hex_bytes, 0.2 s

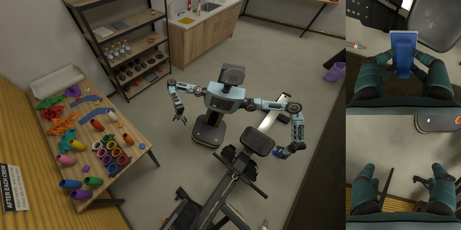R 14 1098 663, 0 100 0, 92 0 -39, 112, tips 19 -66 131, 19 66 131, -19 66 131, -19 -66 131. L 930 1215 345, 0 100 1, 39 -1 92, 23, tips 19 20 130, 19 -19 131, -19 -19 131, -19 20 131. Base. Camera 1869, -4 83 56, 100 5 0

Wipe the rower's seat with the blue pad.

800800800800800800000800800800800800800800800800800800800800800800800800800EE18008008008008008008008008008008008006467E5979
